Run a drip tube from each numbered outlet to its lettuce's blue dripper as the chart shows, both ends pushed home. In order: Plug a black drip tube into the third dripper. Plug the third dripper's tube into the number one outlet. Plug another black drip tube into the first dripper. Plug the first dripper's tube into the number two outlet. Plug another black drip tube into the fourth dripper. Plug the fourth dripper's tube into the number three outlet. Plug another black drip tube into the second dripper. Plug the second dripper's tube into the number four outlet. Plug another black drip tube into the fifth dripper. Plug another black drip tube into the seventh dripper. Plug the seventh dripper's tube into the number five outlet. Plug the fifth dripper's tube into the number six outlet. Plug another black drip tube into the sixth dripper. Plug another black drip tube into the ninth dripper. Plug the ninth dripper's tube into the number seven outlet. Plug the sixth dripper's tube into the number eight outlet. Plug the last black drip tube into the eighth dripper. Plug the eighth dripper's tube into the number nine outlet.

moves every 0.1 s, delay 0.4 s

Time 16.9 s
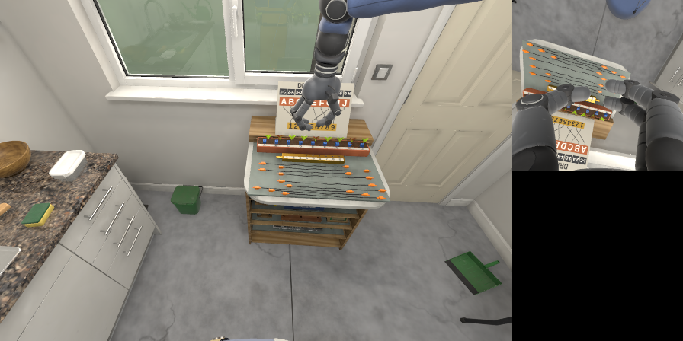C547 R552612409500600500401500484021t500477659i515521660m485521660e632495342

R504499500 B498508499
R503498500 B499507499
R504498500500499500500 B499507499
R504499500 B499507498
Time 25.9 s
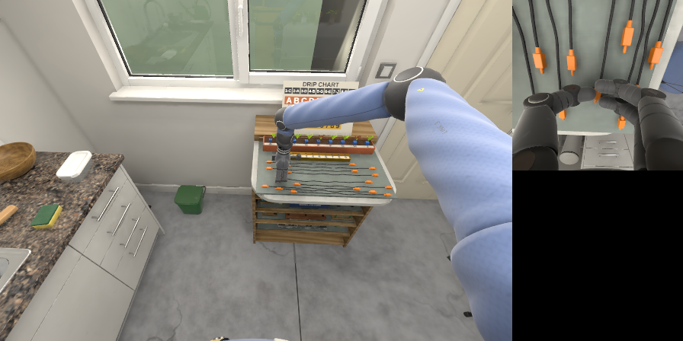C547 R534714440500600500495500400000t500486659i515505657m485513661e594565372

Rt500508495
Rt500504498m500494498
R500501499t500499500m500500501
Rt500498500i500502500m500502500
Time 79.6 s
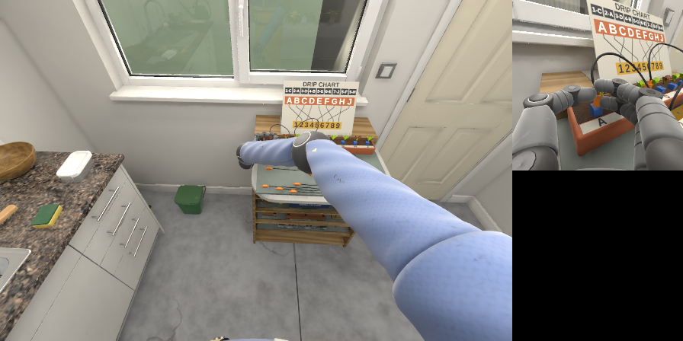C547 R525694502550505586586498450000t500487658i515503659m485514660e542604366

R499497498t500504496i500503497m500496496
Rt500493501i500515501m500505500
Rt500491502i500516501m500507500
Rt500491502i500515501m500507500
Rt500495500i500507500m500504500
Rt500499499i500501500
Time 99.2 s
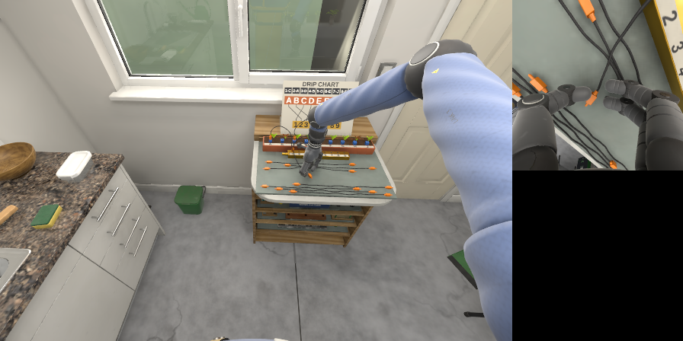C547 R571713450501600500564500577019t500479659i515520660m485520660e599550371

R499498499500502500500t500499500m500501500
R500498498500506500500
R500498497500511500500
R500499497500515500500
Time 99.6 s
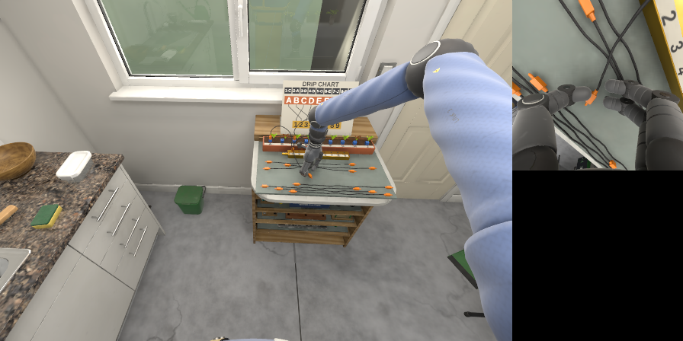C547 R571712450501600500564500577019t500479659i515520660m485520660e599550371

R499499497500518500500e511520498
R500499496500518500500
R502499496500518500500
R500499497500518500500e509518496
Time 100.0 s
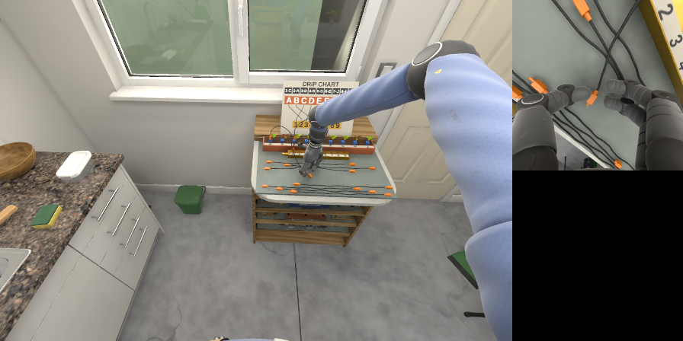C547 R572712449501600500570500571020t500478659i515520660m485521660e601551371

R499500497500517500500
R500504497500513500500e505521498
R499504499501507500500e503518498
R500506498
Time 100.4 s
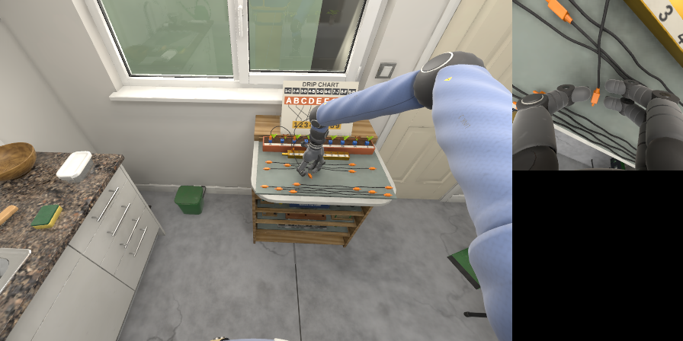C547 R572713448500600500587500550020t500478659i515520660m485521660e606556369

R499505498
R498500499500500500500
hold
hold
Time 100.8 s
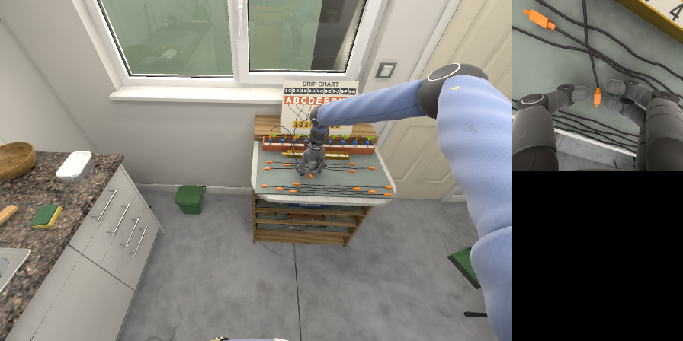C547 R572714448500600500595500532020t500478659i515520660m485521660e610561367

hold
R500500499t500505500i500495500m500495500
R500501499
Rt500505500i500495500m500495500
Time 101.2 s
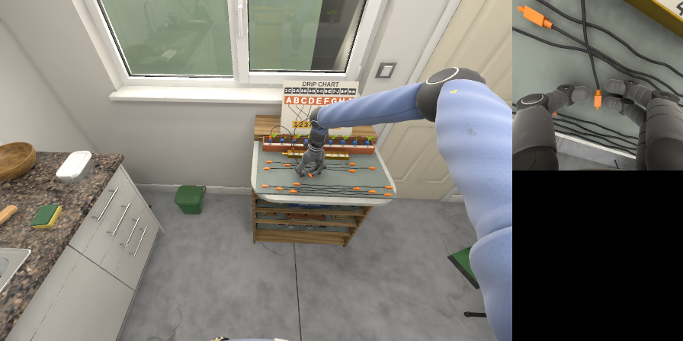C547 R572716447500600500595500532020t500478659i515520660m485521660e610563367

Rt500503500i500495500m500495500
Rt500503500i500495500m500495500
Rt500503500i500495500m500495500
Rt500498500i500495500m500501500
Ri500495500
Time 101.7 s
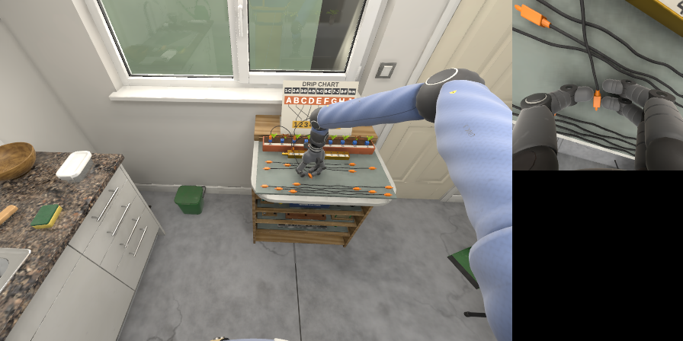C547 R572717448500600500595500532011t500483659i515516660m485517660e610563367

R499497499i500494500
R499493499i500495500
R499488499t500502500i500499500m500499500
R499484499t500505498i500498498m500496499
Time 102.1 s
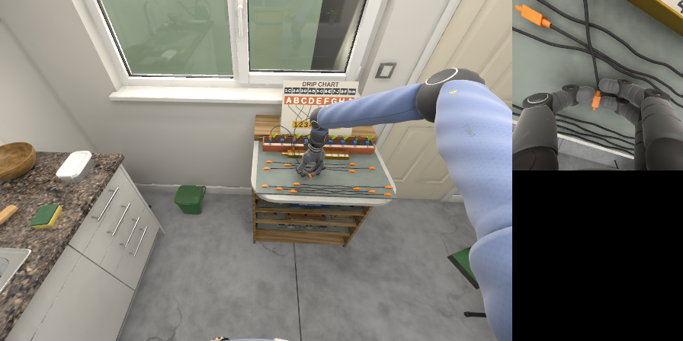C547 R572716448500600500595500532006t500484659i515511660m485514661e610563367

R498483499t500507497i500497497m500494498
R498486499m500495498
R499491499
hold
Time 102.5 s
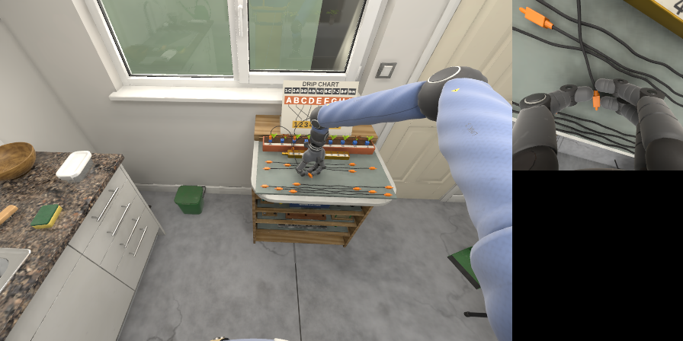C547 R572714447500600500595500532006t500482659i515506661m485515660e611561367

hold
hold
R498495501503501500500
R498492504508501502500
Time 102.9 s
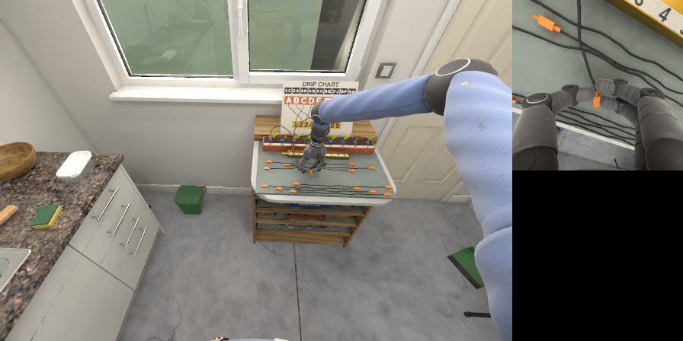C547 R572709448500600500595500532003t500484658i515505659m485514660e612558367

R497487509516502504500
R496483514523503506500
R495479518529504507500t500506497i500496498m500494497
R493479522532505509500t500507496i500495497
